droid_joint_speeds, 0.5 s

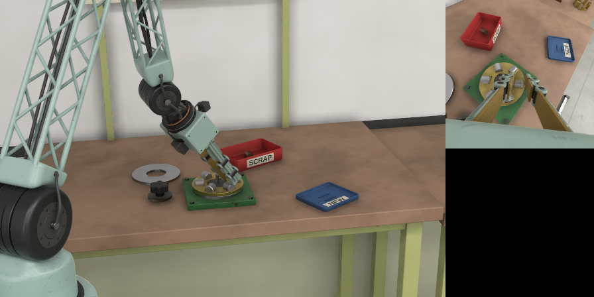R joints -5 30 136 39 -25 -15, 741 -31 79, 56 -22 -80, -36 -93 0, 32. Torso joints 226. Base. Camera -859 -988 871, 80 48 -36, 51 -86 -3

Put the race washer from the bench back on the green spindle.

[-0.08, -0.13, 0.00, -0.10, 0.04, 0.00, 0.82, 0.000, 0.000, 0.000, 0.000]
